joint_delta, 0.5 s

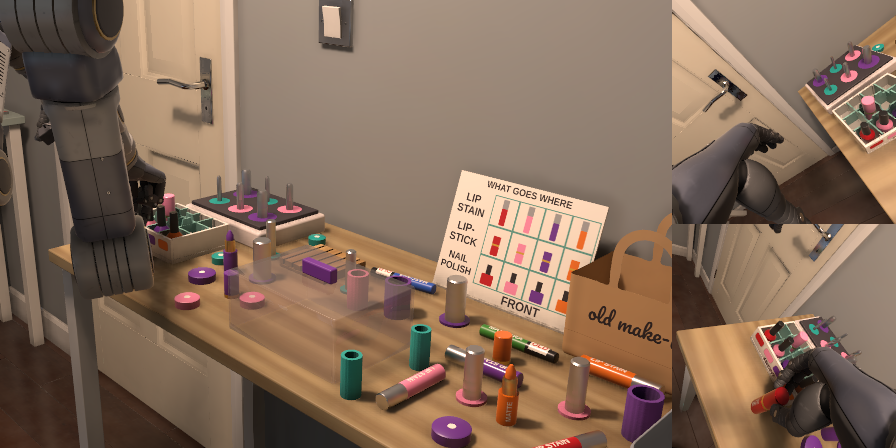R joints -32 13 -28 98 -13 -76 30, 349 125 80, 0 0 -100, 86 51 1, 16, tips 15 31 124, 24 62 125, 6 61 125, -10 43 56, -22 42 51. L joints 28 17 18 119 22 -107 -35, 382 379 192, 0 0 -100, -100 0 0, 96, tips 15 12 123, 21 -106 124, 4 -106 125, -13 -107 122, -28 -104 102. Torso joints 648. Base. Camera -341 -1016 539, 68 65 -33, 70 -72 2

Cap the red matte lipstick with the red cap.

R495517501523507461497504t500500500i499500500m500501500r500497510l501497509
